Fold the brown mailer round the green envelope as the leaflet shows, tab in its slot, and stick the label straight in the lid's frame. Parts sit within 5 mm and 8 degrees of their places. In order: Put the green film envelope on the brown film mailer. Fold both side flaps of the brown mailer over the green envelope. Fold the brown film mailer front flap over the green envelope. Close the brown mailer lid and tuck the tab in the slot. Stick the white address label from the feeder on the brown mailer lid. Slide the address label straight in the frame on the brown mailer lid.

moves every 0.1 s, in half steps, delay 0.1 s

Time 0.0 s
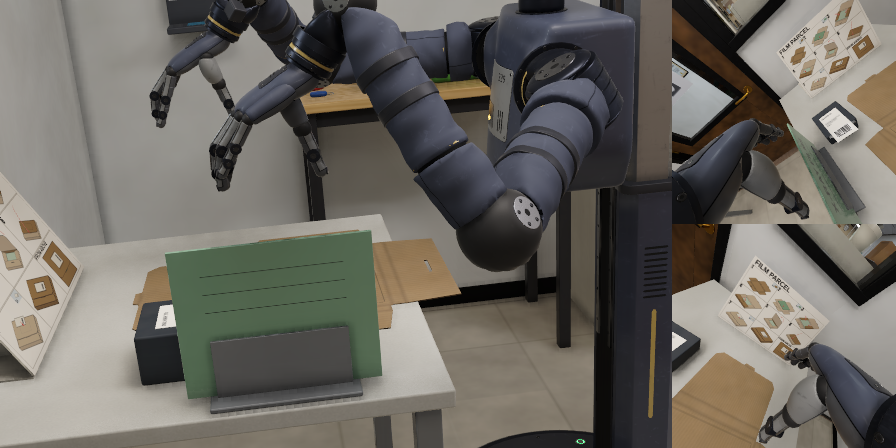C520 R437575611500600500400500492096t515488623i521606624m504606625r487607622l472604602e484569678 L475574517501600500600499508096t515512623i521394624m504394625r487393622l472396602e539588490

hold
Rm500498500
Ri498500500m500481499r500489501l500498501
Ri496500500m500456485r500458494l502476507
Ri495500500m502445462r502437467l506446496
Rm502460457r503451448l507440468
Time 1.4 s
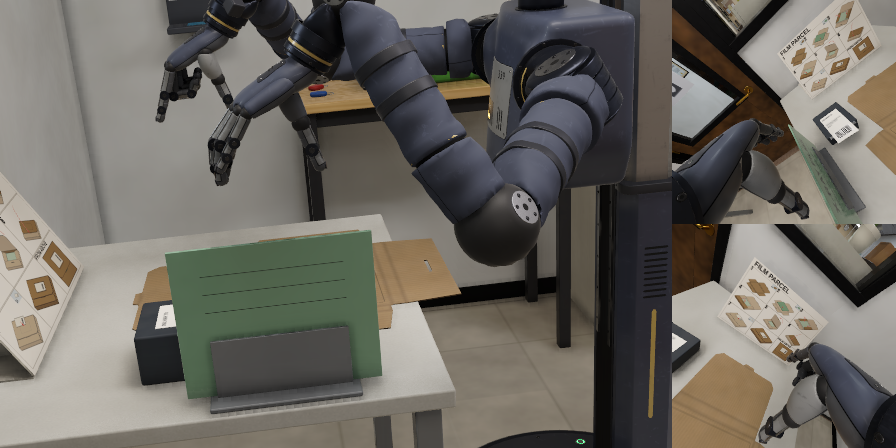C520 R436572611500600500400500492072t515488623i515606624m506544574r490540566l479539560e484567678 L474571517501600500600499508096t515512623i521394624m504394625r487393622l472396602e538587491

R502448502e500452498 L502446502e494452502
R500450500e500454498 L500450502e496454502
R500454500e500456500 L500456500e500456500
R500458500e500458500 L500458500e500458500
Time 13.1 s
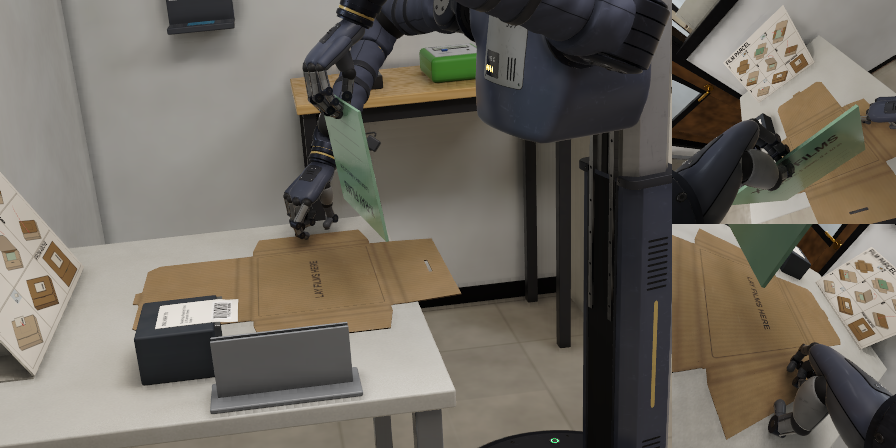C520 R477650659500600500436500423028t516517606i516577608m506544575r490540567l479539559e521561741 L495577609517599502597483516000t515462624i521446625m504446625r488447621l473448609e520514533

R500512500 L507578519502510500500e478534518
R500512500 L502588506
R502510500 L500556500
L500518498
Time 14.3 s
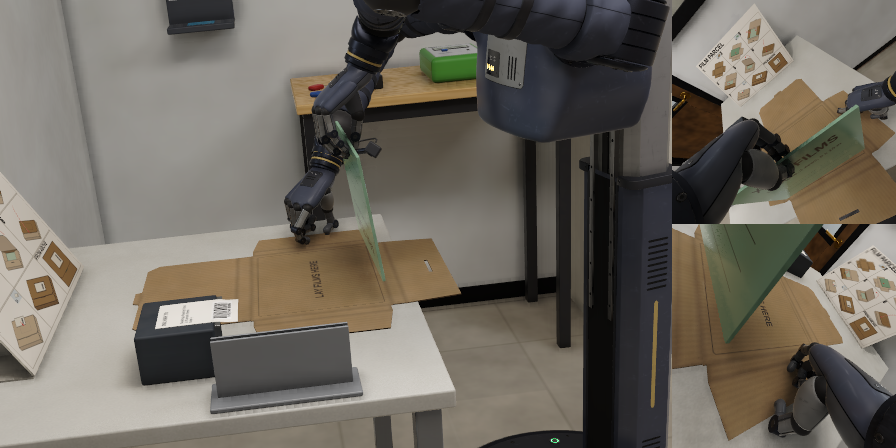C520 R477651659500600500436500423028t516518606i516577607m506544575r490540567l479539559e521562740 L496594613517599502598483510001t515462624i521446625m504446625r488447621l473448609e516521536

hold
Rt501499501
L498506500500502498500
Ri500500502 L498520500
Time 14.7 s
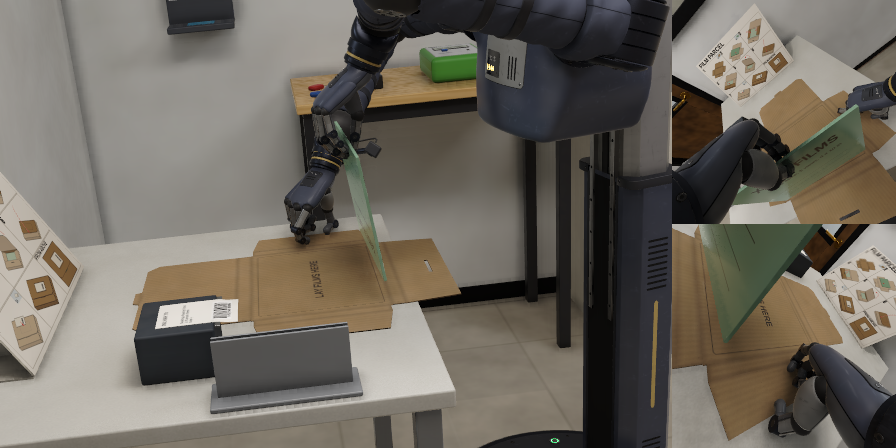C520 R477651659500600500436500423028t516518606i516577607m506544575r490540567l479539559e521562740 L496594613517599502598483510001t515462624i521446625m504446625r488447621l473448609e516521536

L496532500500504496500
L496534500500506496500
L480530498503504492500
L454524496503502482500
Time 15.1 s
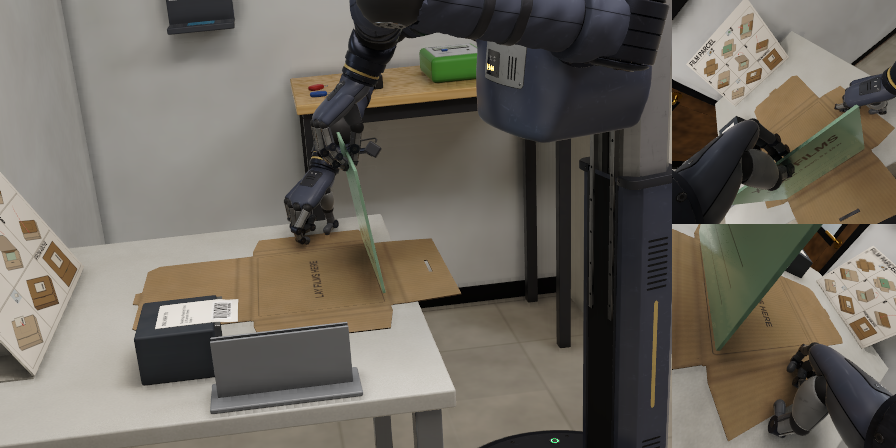C520 R477651659500600499436499423028t516517607i516576608m506544575r490540567l479539559e521562740 L495600613519598502598481507001t515462624i521446625m504446625r488447621l473448609e515525535

L436524493502500476500
L432524492502500476500
Rt501500500 L434528493504502476500e489534517
L438534493504502478500
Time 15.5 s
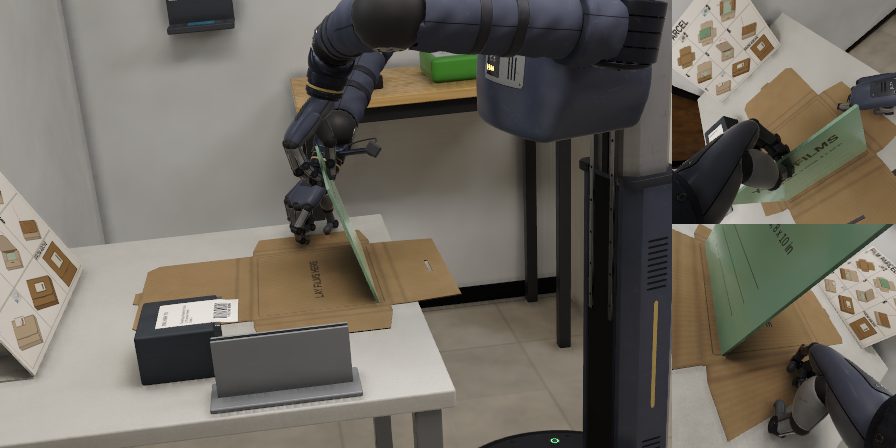C520 R477651659500600499436499423028t516517607i516576608m506544575r490540567l479539559e521562740 L484605612535594503594465505000t515462624i521446625m504446625r488447621l473448609e513533535

L440540495502502480500e488550525
L442542495501502484500e488570527
L444544495501502488500e492580529
Ri499501501 L450548494501502490500e495580534
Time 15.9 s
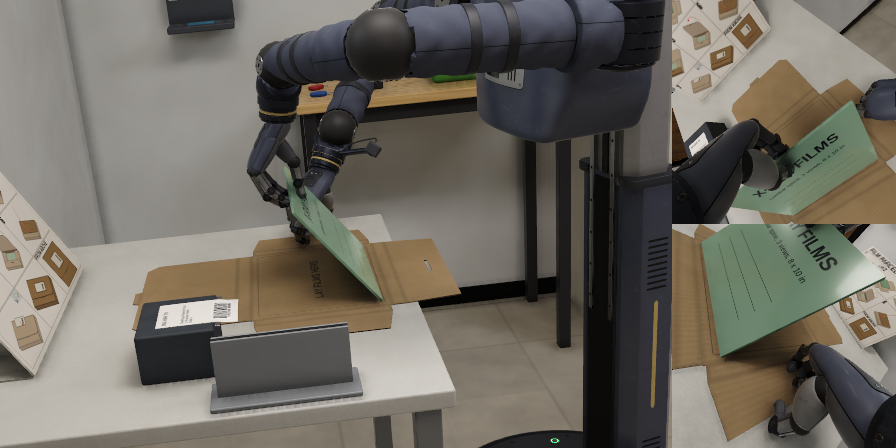C520 R477651659500600499436499423028t516517607i516576608m506544575r490540567l479539559e521562741 L470614610551586504586449502000t515462624i521446625m504446625r488447621l472447610e510549543

L456552494498502494500l501503499e499566536
L460552495498500498500e499542536
Ri500502501 L466548497498500500500e499534536
Rt502500499 L470546498l503505498e501538534
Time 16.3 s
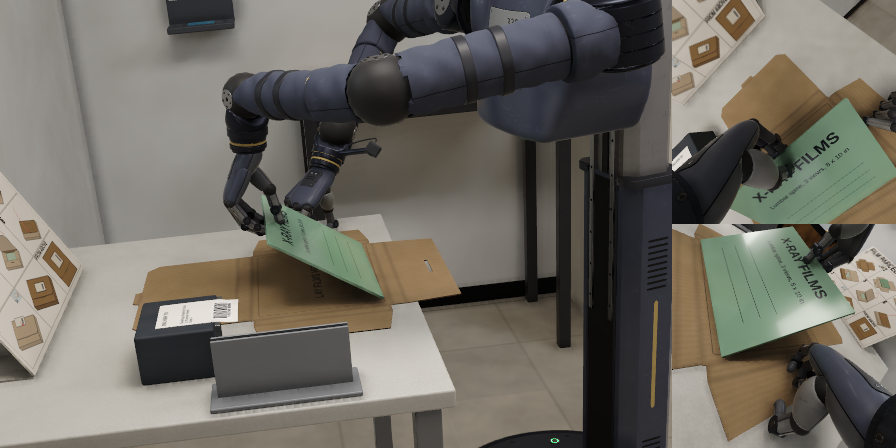C520 R477651659500600499436499423028t516517607i516576607m506544575r490540567l479539559e521562740 L461625609556583504583444501001t516462624i521446625m504446625r487446621l472444610e510561551

L476544498498502504500
L480542498498502504500
L484540499
Rt500499500 L486536499m500501499r500501500l503506498
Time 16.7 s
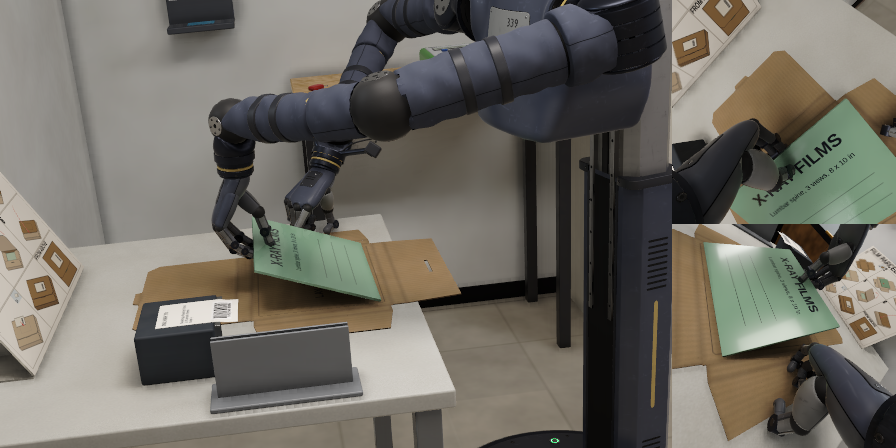C520 R477651659500600499436499423027t517518606i516576607m506544575r490540567l479539559e521562740 L456634609557582504582443500004t516464624i522444626m504447625r487446622l472442611e511567557

L490534499
Rt500498500i499502502 L492528501497500508500
L492524501497500508500
L494522500499500510500
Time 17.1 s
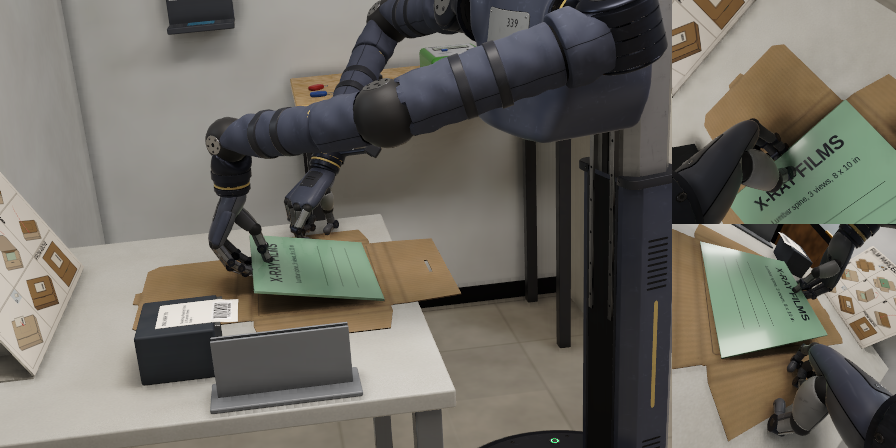C520 R477651659500600499436499423027t517518606i516576607m506544575r490540567l479539559e521562740 L455640609556583503583444500007t516466625i522442626m504446625r487445623l473444610e512569560

Rt499498500 L494518500r501504498l502503499
hold
hold
Ll500502499
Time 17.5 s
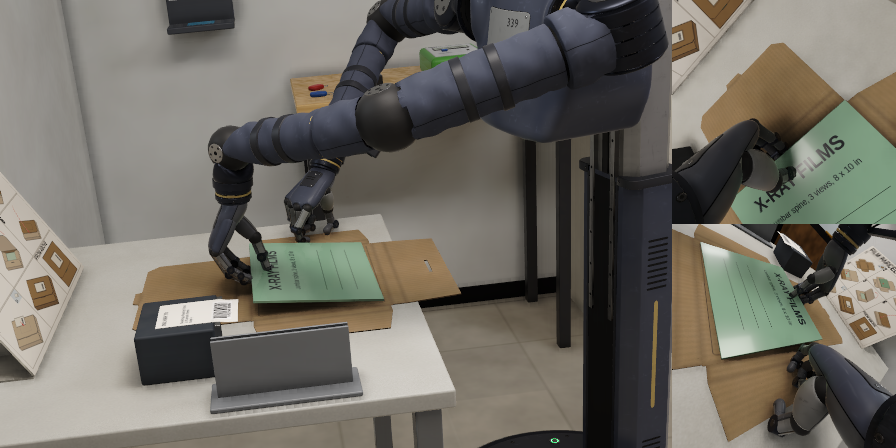C520 R477651659500600499436499423027t516518606i516576607m506544575r490540567l479539559e521562740 L454643609554584503584446500010t516467625i522440627m504444626r487443623l474444610e512571561

hold
L496502500497500510500t500491497i499508498m500502499r500503499l500501500
Rt499498500i499503502 L496500500496500520500t501500500i500501500m500501500r500501500l501500500
L496496500498500526500t500501500i500499500m500498500r500499500l501498500
L498494500500500526500t500502500i500498499m500497499r501498499l501497500e506506448
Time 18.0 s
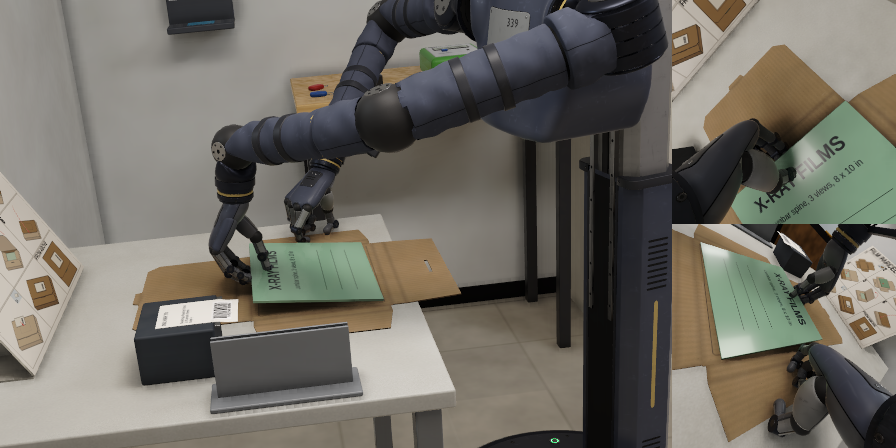C520 R477651659500600499436499423027t516518606i516576607m506544575r490540567l479539559e521562740 L453643609548588502588452501014t516469625i522438628m504443626r487442624l474444610e512570555

Rt499497500 L498496500500500524500t500502499i500497499m500497499r500496499l500495500e509516459
L498496500498500522500t500502499i500497499m500497499r500497499l500496500
L498496500498500522500t500504499i500494499m500494499r501495499l500490500
L496498500498500522500i499497499m501494498r500495499l499493500e508510475
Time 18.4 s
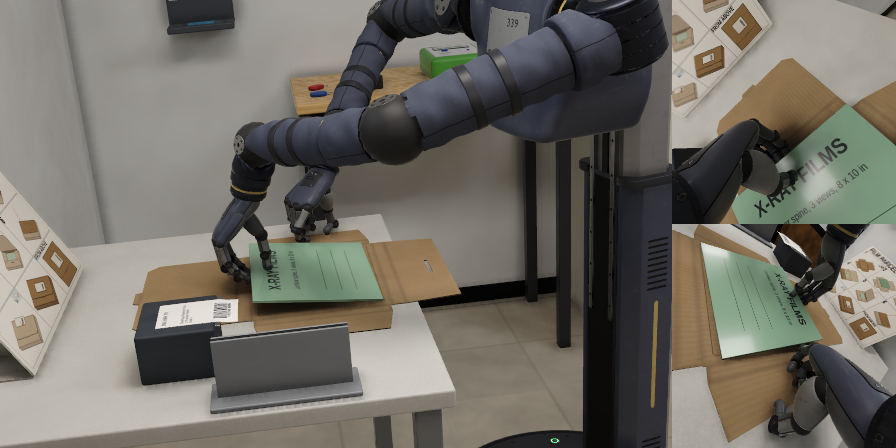C520 R477651659500600499436499423028t516517606i516576607m506544575r490540567l479539559e521562740 L453642608534594502594466501021t516472625i522435626m503438626r487438623l474439610e513572549

L496498500498500520500t500506500i499495499m501492499r500492499l499493500e510520481
Ri499504502 L496496502499500518500t500503500l498494499
L496484502499500514500m500497501e509510485
L496462500499500512500l499497500e505504484
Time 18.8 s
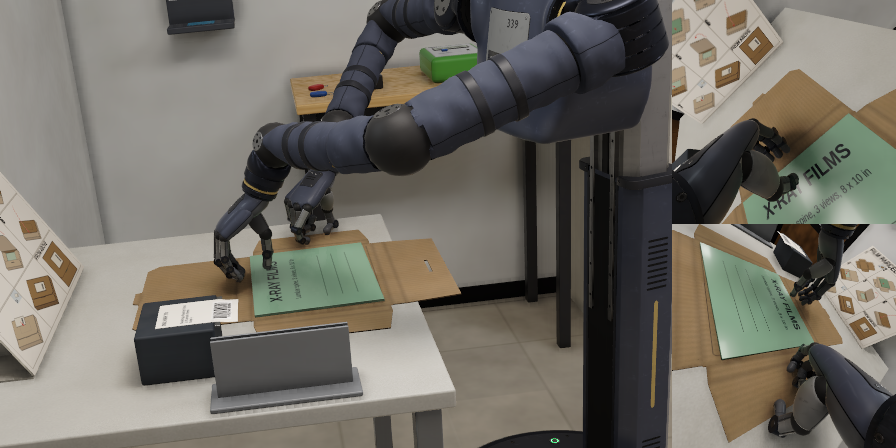C520 R477651659500600499436499423028t516517607i516576608m506544575r490540567l479539559e521562740 L451641608517599501599483501033t515478624i521429625m504429625r487429622l473429609e515575544

Rt500498500 L496448500499500510500
L496446500499500508500t500499500
L496458500500500506500i500501500
L498482500
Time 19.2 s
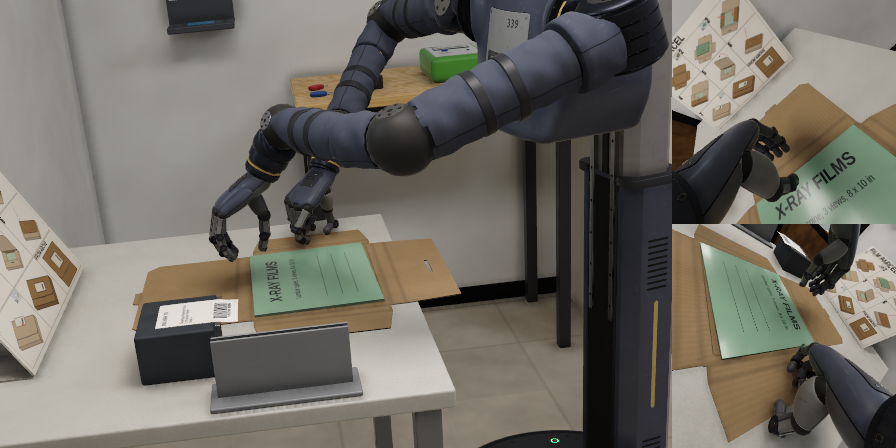C520 R477651659500600499436499423028t516517607i516576608m506544575r490540567l479539559e521562740 L450630608509600500600491501033t515477624i521429625m504429626r487428622l472427609e515572541

hold
hold
hold
L498502502
L500504502
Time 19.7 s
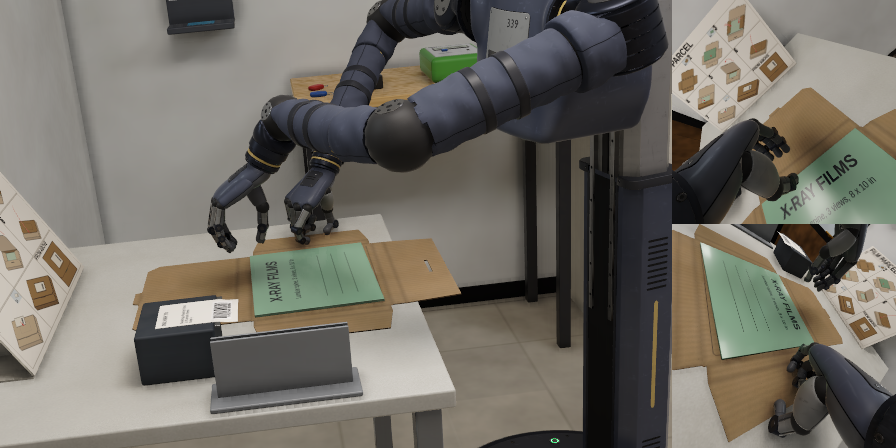C520 R477651659500600499436499423028t516517607i516576608m506544575r490540567l479539559e521562740 L450629608509600500600491501032t516477624i521430625m504429626r487428622l472427609e515572541

hold
hold
hold
Rt501497500 L526508504502514502500t499502500i500498500m500499500r500499500l500499500
L554518506502530504500
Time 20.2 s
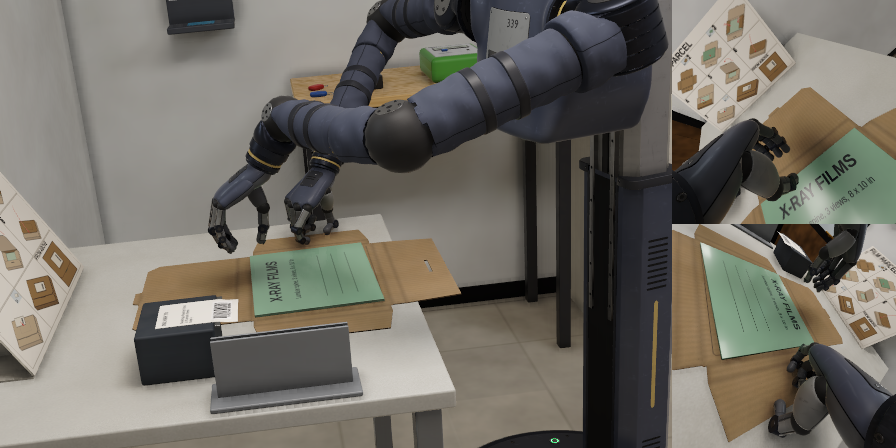C520 R477651659500600499436499423028t516517607i516576608m506544575r490540567l479539559e521562740 L451629609509600500600491500032t516477624i521430625m504429626r487428622l472427609e516573539

L564522505502534506500i500499500e520512453
Ri499504502 L564520507502534506500e520508457
L561520509502534506500e521510460
L559524509502534506500
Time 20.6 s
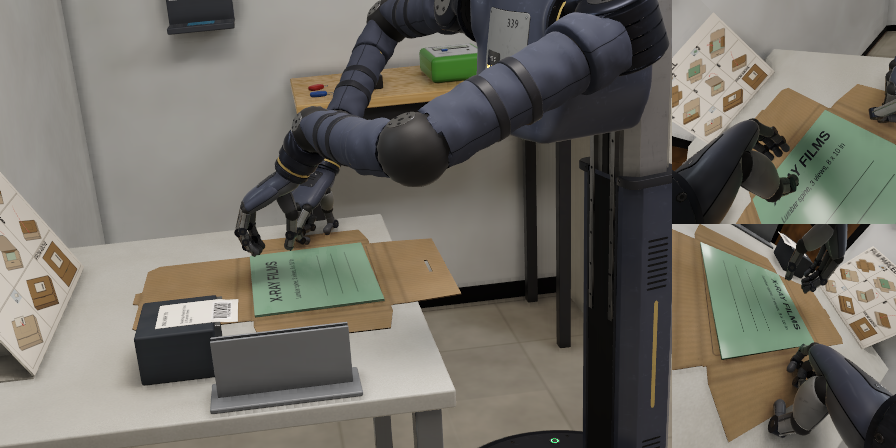C520 R477651659500600499436499423028t516517607i516576608m506544575r490540567l479539559e521562740 L465633610504600500597496474035t515479624i521428625m504428626r487427622l472426609e520576529

Ri499505501 L554532506502532504500
L546538504502526502500
L526542502500514502500
L508542503
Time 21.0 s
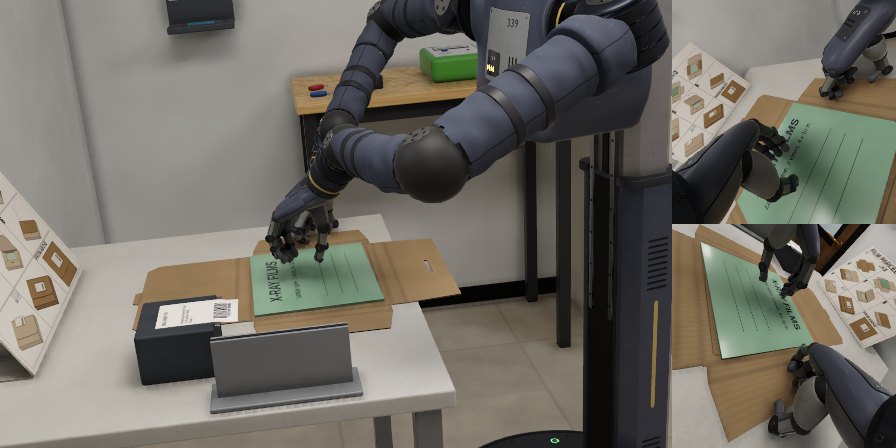C520 R477651659500600499436499423029t516517607i516578607m506544575r490540567l479539559e521562740 L475639611500600500589500455035t515479624i521428625m504428626r487427622l472426609e524579524

Rt501499500i500502501r500500499 L500530500
Rt500502500i500497500m500500498r500500498 L502518498
Rt501505499i501494499m500500497r500500497l500500497 L506508498500502500500
Rm500500497r500500497 L508508497500504500500
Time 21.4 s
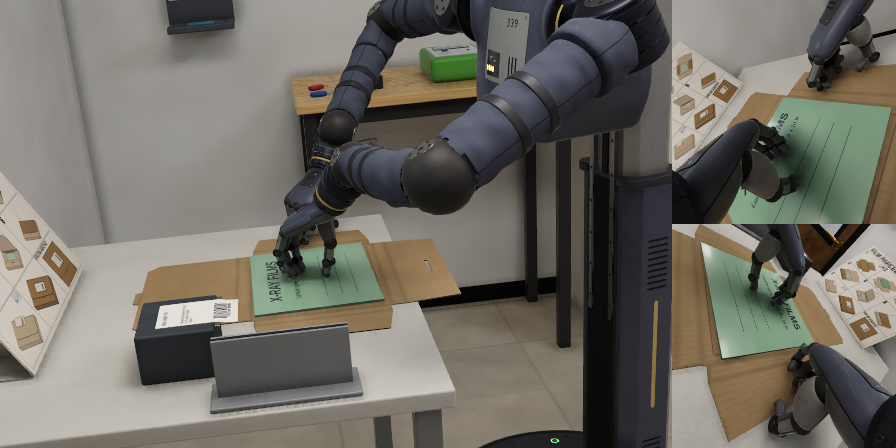C520 R477651659500600499436499423028t516518606i516578607m506544574r490540565l479539559e521562740 L477645611499600500588500453035t514478624i521428625m504428625r487427622l472426609e526582525

Rm500500497r500500497 L510508497t501501501
Rt500502500i500499500m500500497r500500497l501500498 L510506495500502498500t501503501
Rt500500501i500501501m500500497r500500497l500501498 L508506497500502498500
Rm500500497r500501498 L502502498t501506501e498494498
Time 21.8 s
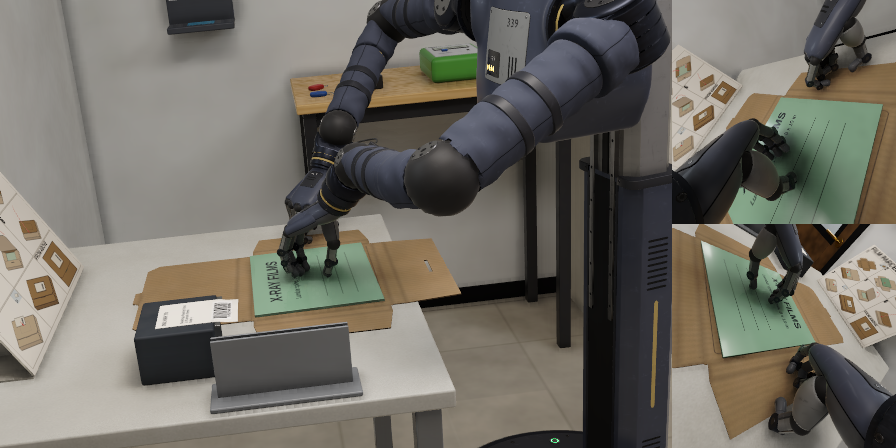C520 R477651659500600500436500423023t516520606i517573606m506544570r490540562l479539556e521562740 L479645611500600500587500451032t514475624i521428625m504428625r487427622l472426609e526582523

Rt500499501i499502501m500500499 L500472498t501506501e493478493
Rt500498501m500500501r499501501l500500501 L500442500e489466491
Ri499503501m500500502r499500502l500500502 L498454500t500501500
Rm500500503r500500502 Lt500498500
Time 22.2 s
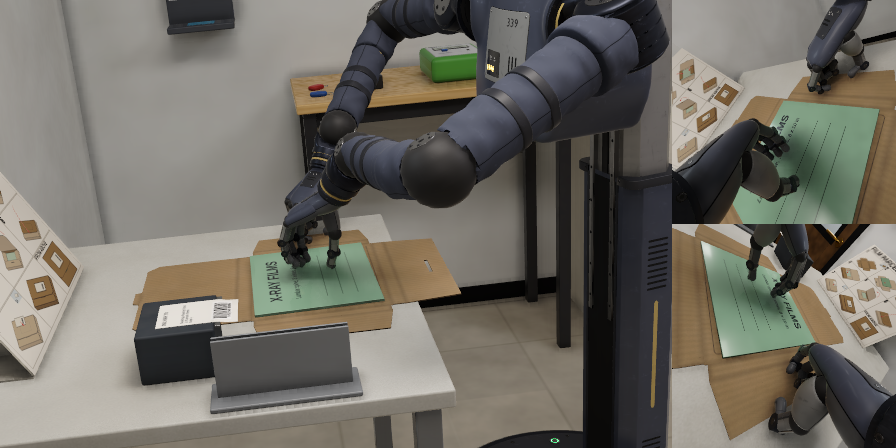C520 R477651659500600500436500423024t516520606i517573606m506544568r490541560l479540555e521562740 L479639611500600500587500451037t515480625i521428625m504428625r487427622l472426609e525578522

Rr500500502l501499502 L498498500
Rm500500502r500500502
hold
Rm500500501l500500501
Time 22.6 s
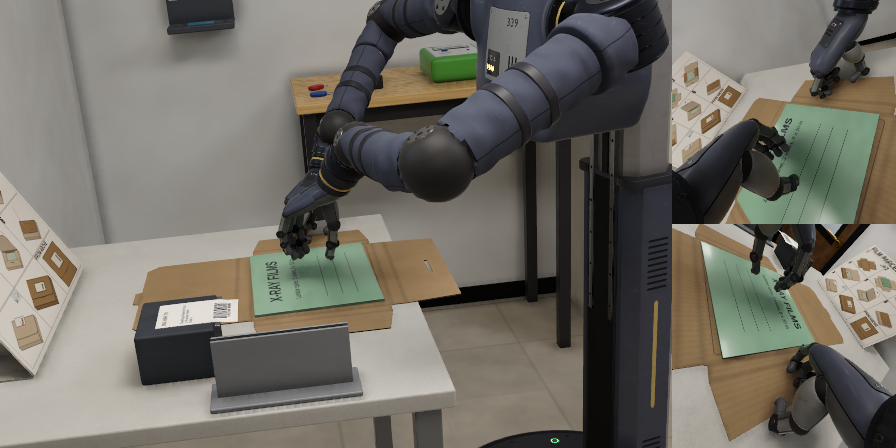C520 R477651659500600500436500423025t516519606i517574606m506544571r490540564l479539557e520562740 L479637611500600500587500451035t516478625i521428625m504428625r487427622l472426609e525577522

Rm500500501r500500501 L496510502500498500500
L488524503500496500500
L486532503500496500500
L490532503
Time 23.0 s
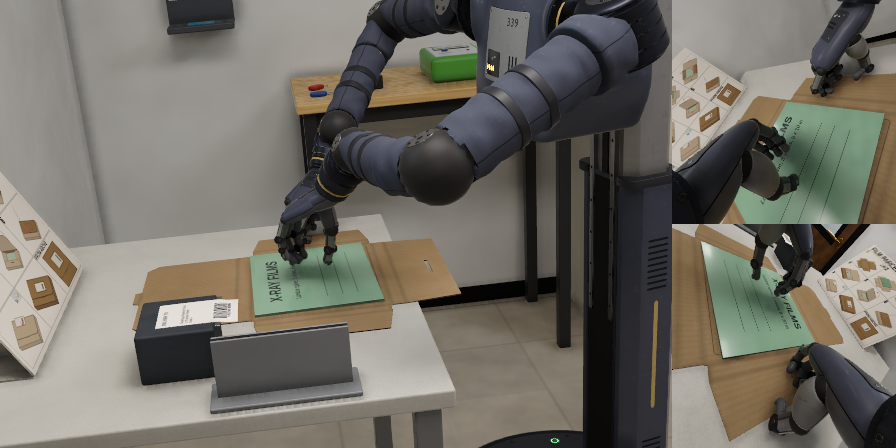C520 R477651659500600500436500423025t516519606i517574606m506544572r490540565l479539558e520562740 L477640611500600500588500453035t516478625i521428625m504428625r487427622l472426609e525579523

L494528502500498500500
L496524500
Rm500500501 L498516500
hold
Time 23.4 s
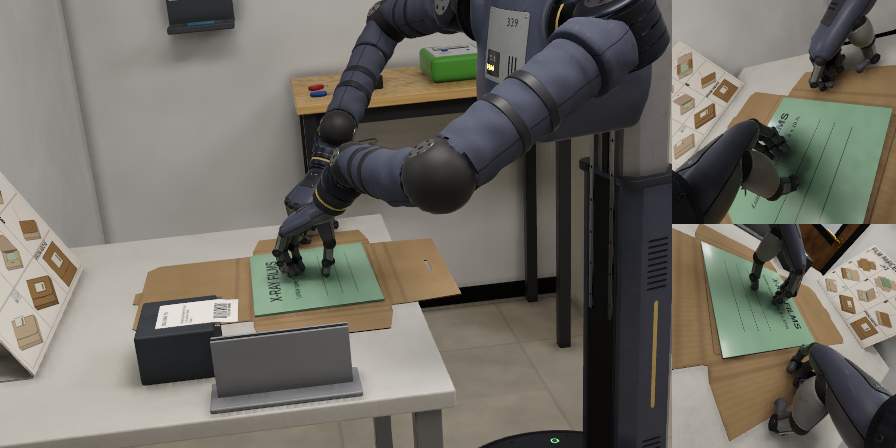C520 R477651659500600500436500423025t516519606i517574606m506544573r490540565l479539558e520562740 L476645611500600500589500454035t515478625i521428625m504428625r487427622l472426609e525582525

Lt500500499
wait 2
L502508498
L506508498500502500500
L508508499500504500500t500495500i500502500m500502500
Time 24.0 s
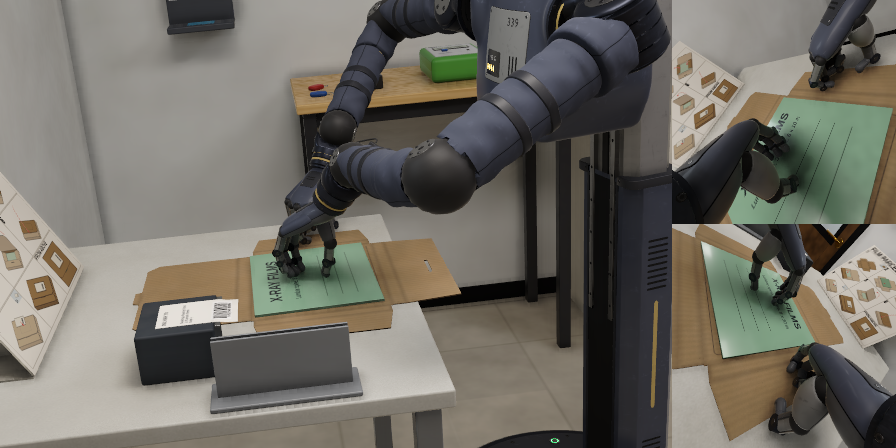C520 R477651659500600500436500423025t516519606i517574606m506544573r490540565l479539558e521562740 L477645611500600500589500454036t515479624i521428625m504428625r487427622l472426609e526582525

L508508499t501492499i500505499m500503499
L508508497500504498500t501492499
L506508498t501496500i500502500
L504506500t501499500i500499500m500499500
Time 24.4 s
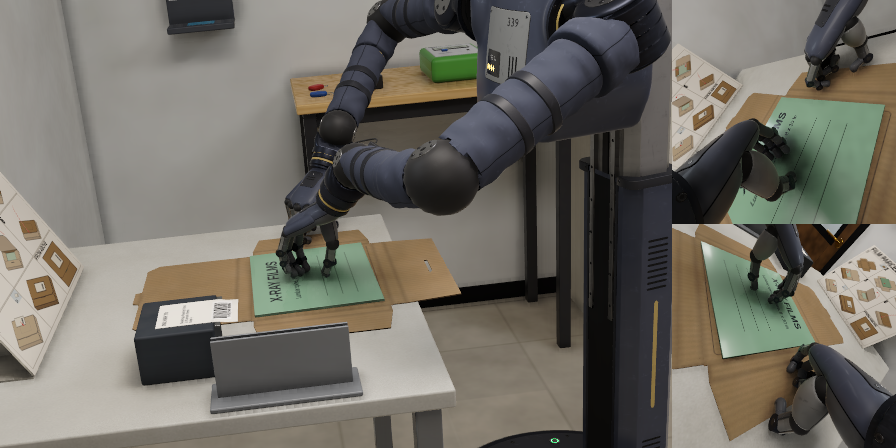C520 R477651659500600500436500423025t516519606i517574606m506544573r490540565l479539558e521562740 L478646611500600500587500451026t514473623i521432624m504430625r487427622l472426609e526582524

L502506500t501502501i500498501
Lt501503501m500499501
Lt501504501i500498501
Lt501505501i500497501
L504508500498502500500i500497500m500499500
L506508500
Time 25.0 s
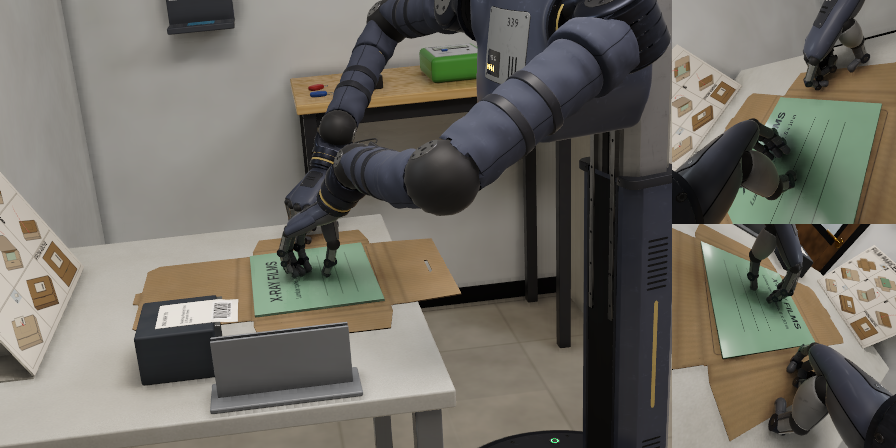C520 R477651659500600500436500423025t516519606i517574606m506544573r490540565l479539558e521562740 L478646611500600500587501451027t515473623i521432625m504430625r487427622l472426609e526582523

L508508501500502498500
L508508499500504498500
L508508499
L508508499500502500500
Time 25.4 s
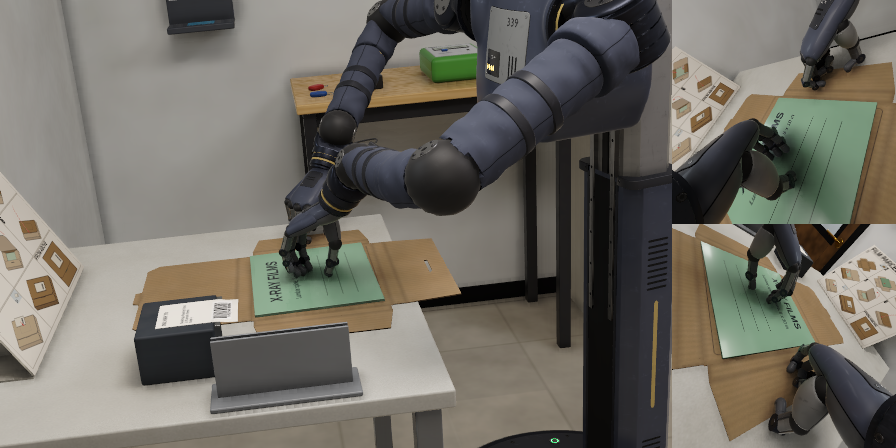C520 R477651659500600500436500423025t516519606i517574606m506544573r490540565l479539558e521562740 L479646611500600500586500449029t515473623i521429625m504429625r487427622l472426609e526582523

Lt500505501e498496498
hold
hold
hold
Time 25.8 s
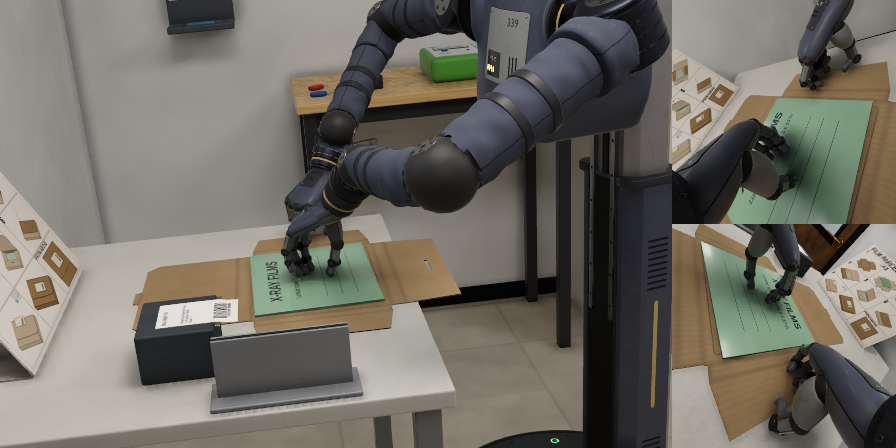C520 R477651659500600500436500423025t516519606i517574606m506544573r490540565l479539558e521562740 L480646611499600500586501448029t514472623i521429625m504429625r487427622l472426609e526581523

L494490502498500498500
L477474506496498496500
L442474519495492492500i500499500
L413486529493488485500
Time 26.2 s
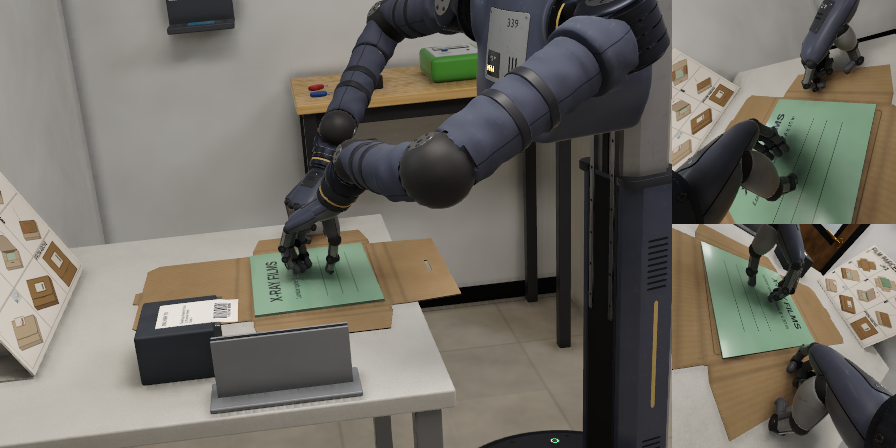C520 R477651659500600500436500423025t516519606i517574606m506544573r490540565l479539558e521562740 L477642612502600498586498450033t514477624i521429625m504429625r487427622l472426609e522578527

L401492534491486483500
L401494534491486483500e468498602
L415502529493488485500e480506599
L434512523495490490500
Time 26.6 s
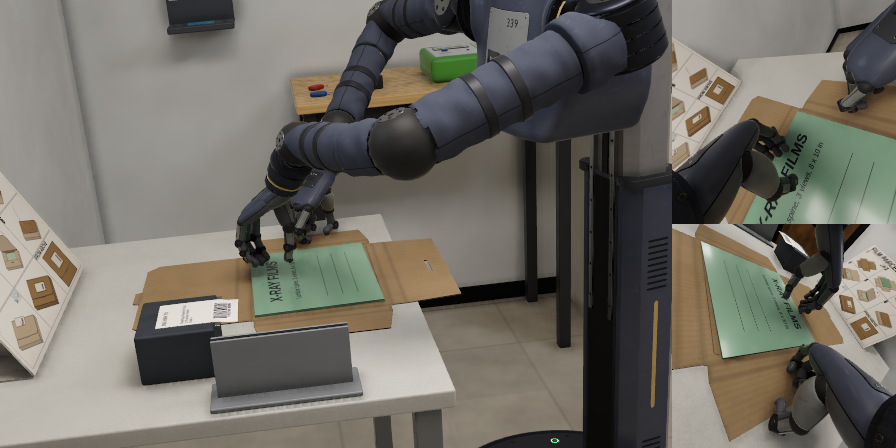C520 R477651659500600500436500423025t516519606i517574606m506544573r490540565l479539558e521562740 L456641619516599493590483459034t514477624i521428625m504429625r487427622l472426609e515576549

L461520513496494496500
L490526503
L506520498
L514508499
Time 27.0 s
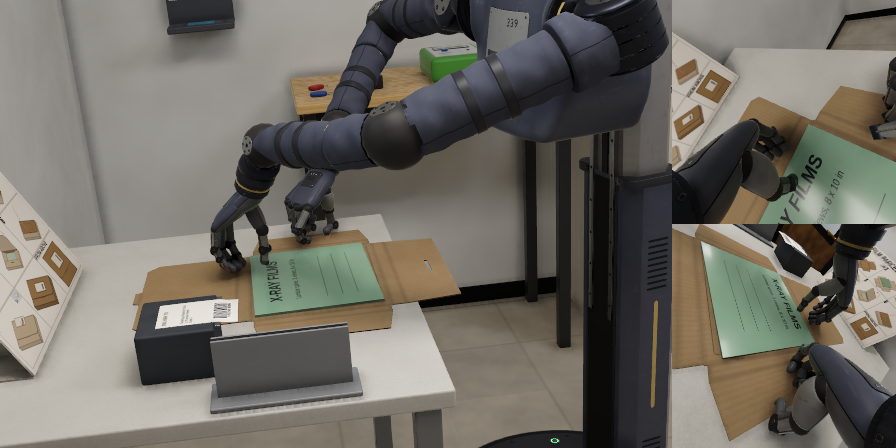C520 R477651659500600500436500423025t516519606i516574606m506544573r490540565l479539558e520562740 L450644622520598492590478463034t514477624i521428625m504429625r487427622l472426609e514576557

L518502501
L516500501
L510500501
L500500498
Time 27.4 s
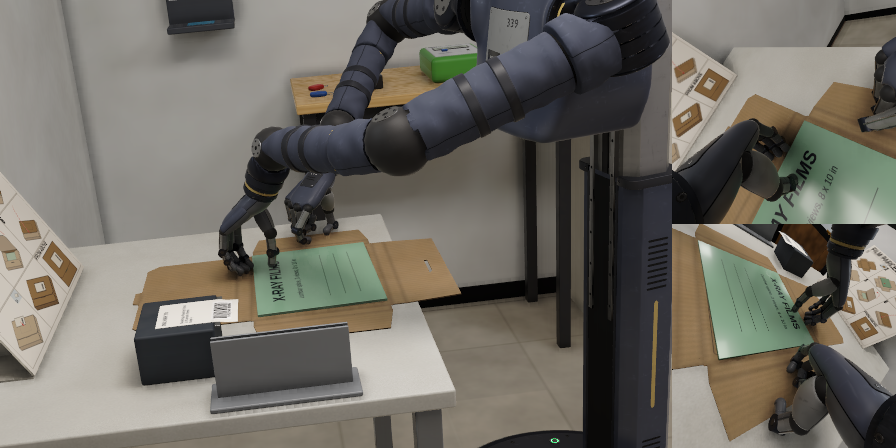C520 R477651659500600500436500423025t516519606i516574606m506544573r490540565l479539558e521562740 L453645622519598492591479463034t514477624i521428625m504429625r487427622l472426609e515578554

L489486489
L480470476
L476462448
L480462430
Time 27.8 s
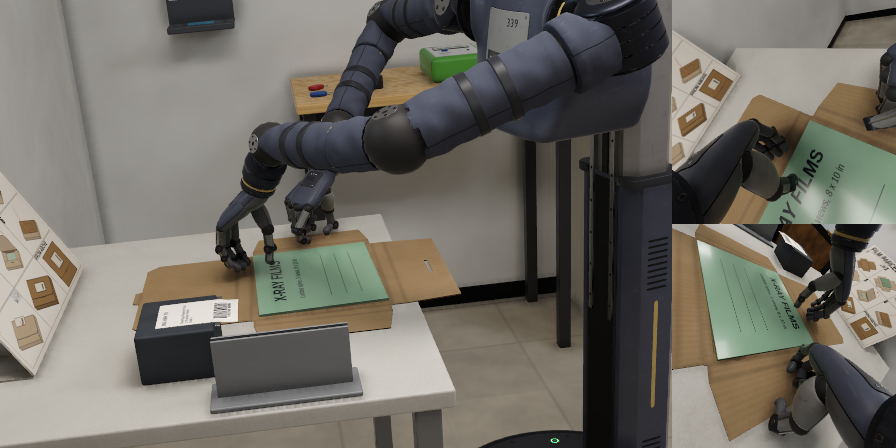C520 R477651659500600500436500423025t516519606i516574606m506544573r490540565l479539558e520562740 L451641618519598492590479463034t515477624i521428625m504429625r487427622l472426609e514575549

L486476449
L495492484
hold
hold
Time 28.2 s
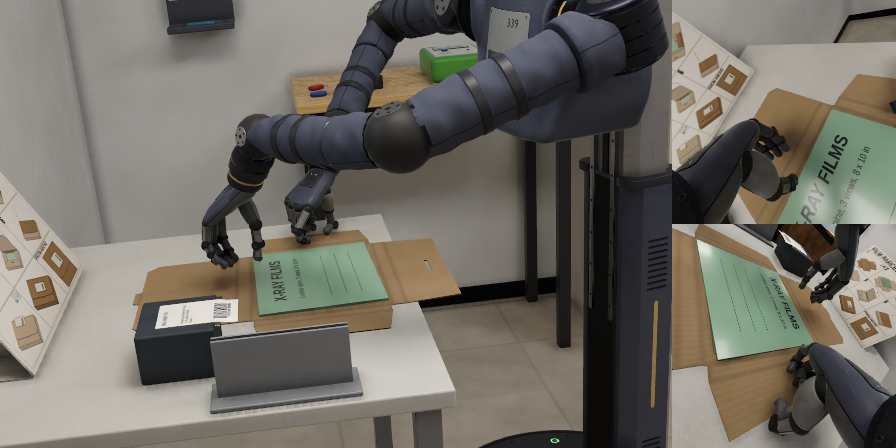C520 R477651659500600500436500423025t516519606i516574606m506544573r490540565l479539558e521562740 L449636609519598492591479463034t515477624i521428625m504429625r487427622l472426609e515573544

Lt500501500
Lt501504501i500495502m500504498r500501499
Lt500514502i498484503m500517487r501513493l501506499
Lt500522501i496477501m501526469r502527477l505524489
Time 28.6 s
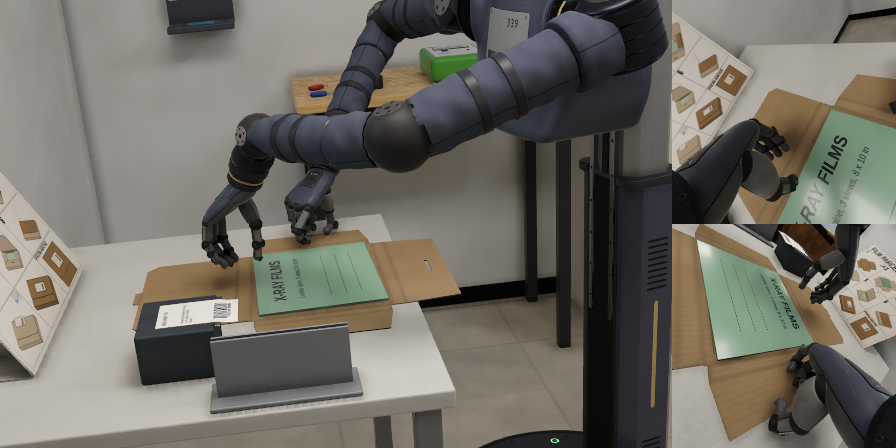C520 R477651659500600500436500423025t516519606i516574606m506544573r490540565l479539558e521562740 L449636609519598492590479463036t515479625i521427626m504429624r487428622l472426609e515573544

Lt500528498i495474497m502522461r502529458l507534470
Lt501521497m501509470r499518459l504526456
Li498491497m501501482r501506474l501509466
Lr501498489l500500482
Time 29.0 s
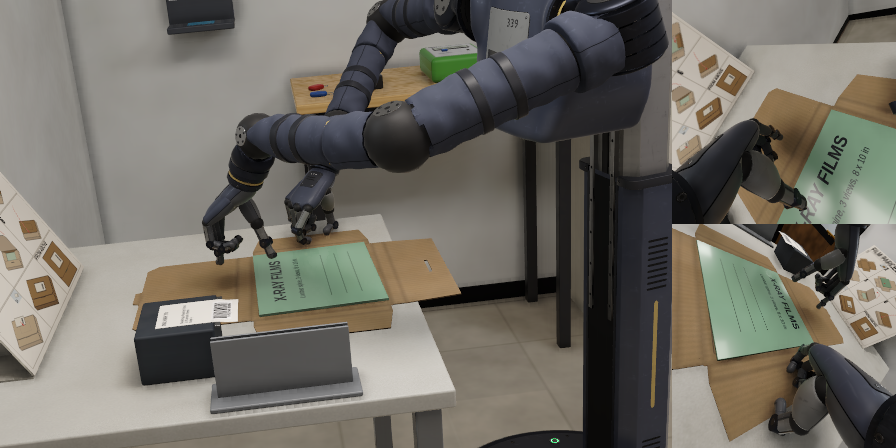C520 R477651659500600500436500423025t516519606i516574606m506544573r490540565l479539558e521562740 L449636609519598492590479463066t515508624i516397625m506457584r489460580l479461579e515573544

Lm500500495r500499494
Lt500501500m500500498r500499496
L498502498500502500500t500498501i500508502l501500498
R500500502 L497510486502512506500t500489501i500517499e506500478
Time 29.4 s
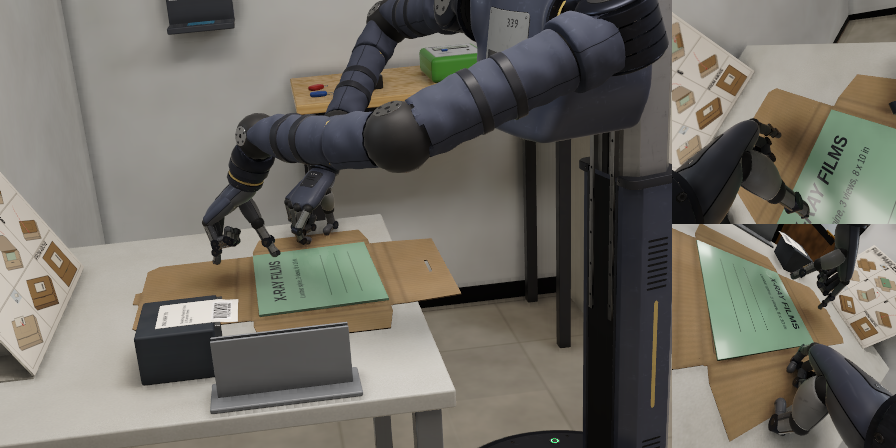C520 R477651659500600500436500423025t516519606i516574606m506544573r490540565l479539558e521562740 L449636609519598492590479463071t515512623i515395624m506456575r489459567l478461561e515573544

R500492502 L494518469503524512500t500488501i500516496
R496488500t500499500 L495522461505530514500t500489500i500513490
R494486500500498502500t500499500i500501500m500500501r500500502l500500501 L495522459505532514500t500491495i501512484
R490488501 L495522459505532514500t500489489i501509488
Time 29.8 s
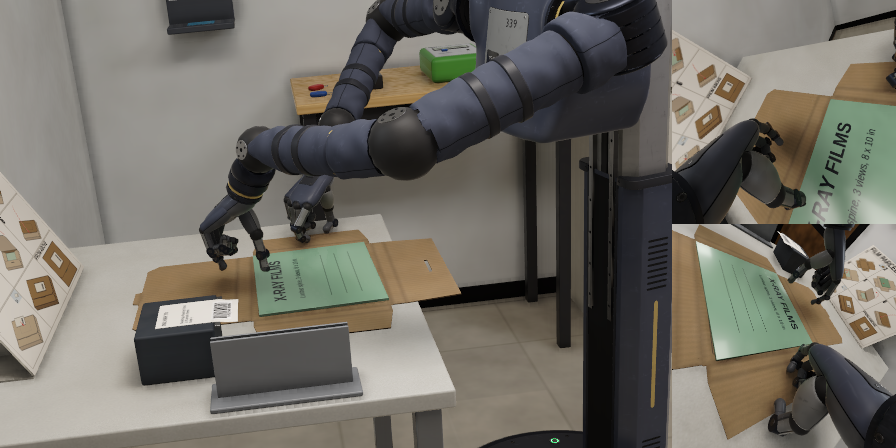C520 R476650659500600500436500423026t516518606i516575607m506544573r490540565l479539558e521560741 L447640603509599492583488446046t516498624i515417617m506456575r490459567l479461560e518576535

R484494503498498500500r500500501 L495522461505532512500t500488483i500503493
R482498505498498500500 L497524466505528512500t500491488i499498500
R482500505498496502500 L495520467503524512500t499498499i500503499m500500499r500500499
R482498503 L498518478501516508500t499502501i500501500m500501500
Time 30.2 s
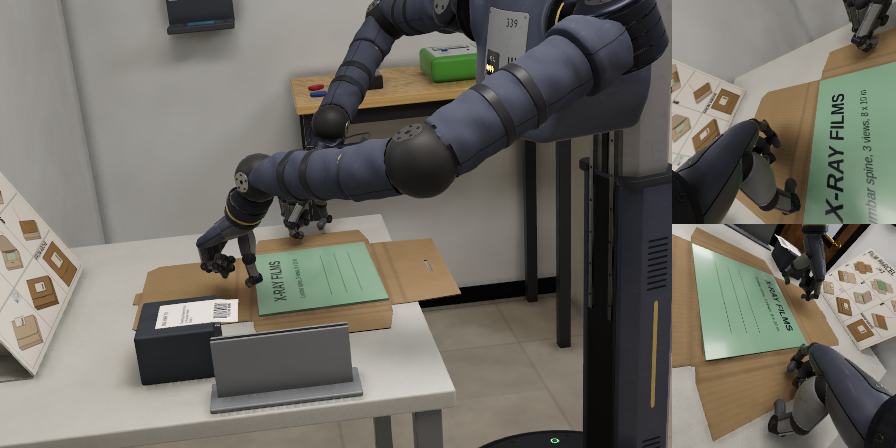C520 R474648660500600499438499422027t516518607i516576607m506544574r490540566l478539559e520560741 L446644596498600494571497430030t516485609i516422608m506456575r490459567l479461560e521579530

R482498503 L499514490502508502500t500499499
R480500504498498502500 L500512500t501494496i501502499m500500498r500500498l500499499
R480500504498496502500 L500512502t500499498i500501500m500499500r501500500l500499500
R482500505 L502514500t500500501i500503499m500500499
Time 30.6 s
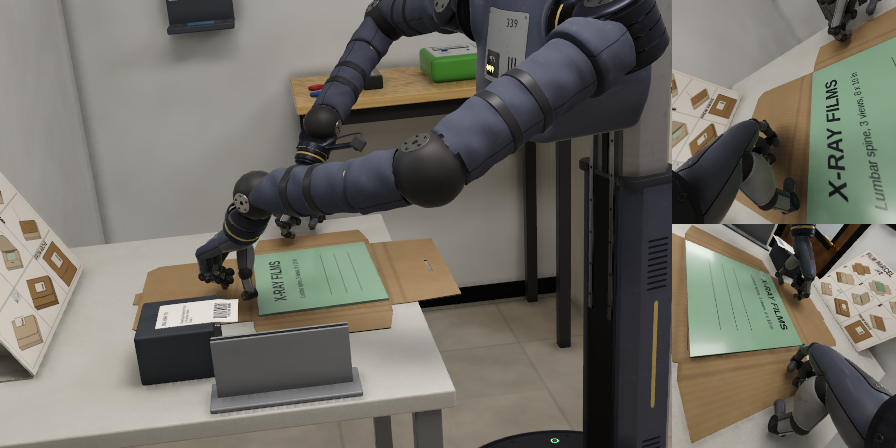C520 R469648660499600498439497421027t516518607i516576607m506544574r490540566l478539559e520560740 L445648593495600495565500424028t516483609i516424607m506457574r490460565l479461559e523581528

R482498503500498500500 L502514500t500501499i499498501m500500501r500500501l500500501
R482498503498496502500 L500512500
R482500505 L500510500
R480500504 L500512500
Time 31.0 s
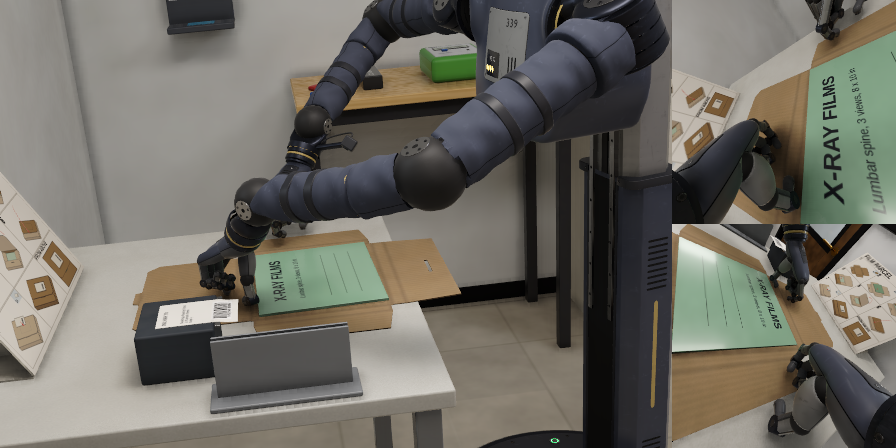C520 R465648661498600497442496419027t516518607i516576607m506544574r490540566l478539559e518561740 L445651593495600495565500424027t516483607i516424608m506457574r490460566l478461560e523583530

R482498503500498500500 L500514500
R482498503498496502500 L502518498
R480500502498496502500 L502522498
R486502503
